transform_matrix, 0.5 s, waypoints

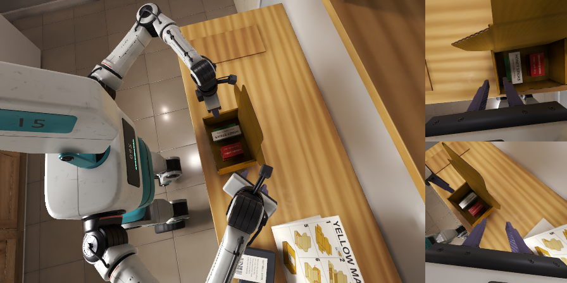R 491 -157 1114, 24 35 -90, 65 -75 -12, 56. L 431 172 983, 7 1 -100, 6 -100 0, 40. Base. Camera 399 -259 1852, -1 33 -94, 98 -20 -8
right matrix: 0.724 0.646 0.241 0.491 0.556 -0.754 0.351 -0.157 0.409 -0.120 -0.905 1.114; gripper: 0.056
left matrix: 0.996 0.055 0.070 0.431 0.055 -0.998 0.005 0.172 0.070 -0.001 -0.998 0.983; gripper: 0.040
base: 0.000 0.000 0.000

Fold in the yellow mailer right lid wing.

right matrix: 0.301 0.947 0.109 0.531 0.755 -0.307 0.580 -0.163 0.583 -0.093 -0.807 1.067
left matrix: 0.996 0.053 0.070 0.431 0.053 -0.999 0.005 0.172 0.070 -0.002 -0.998 0.983
